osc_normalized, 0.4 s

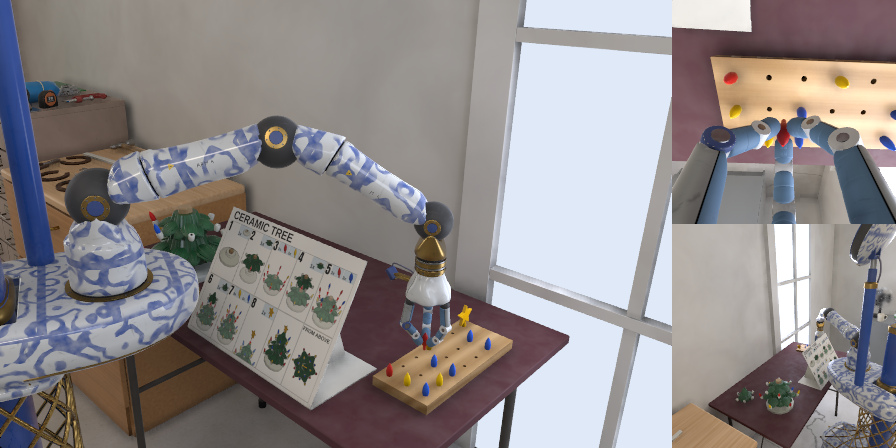R 628 -229 837, 0 0 -100, 100 -9 0, 9, tips 0 -13 146, 10 6 147, -11 6 146. Base. Camera 25 -1152 1514, 37 85 -37, 92 -40 1

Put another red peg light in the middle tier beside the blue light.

[-0.048, 0.431, 0.324, 0.047, -0.008, 0.000, 1.00, 0.000, 0.000, 0.000, 0.000, 0.000, 0.000, 0.000, 0.000, 0.000, 0.000, 0.000, 0.000]
